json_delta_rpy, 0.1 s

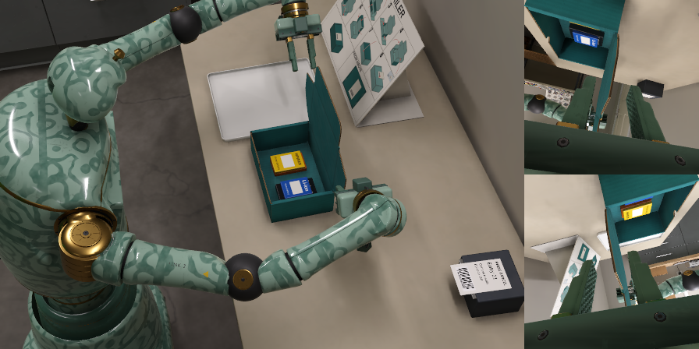R 669 -159 195, -3 79 -61, -100 -1 4, 36. L 663 244 196, -1 -79 -62, 100 1 -4, 36. Base. Camera 307 -1074 1483, 11 61 -79, 98 -20 -2

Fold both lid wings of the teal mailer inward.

{"right": {"position": {"x": -0.1, "y": 7.1, "z": -4.8}}, "left": {"position": {"x": 0.1, "y": -6.9, "z": -5.2}}}
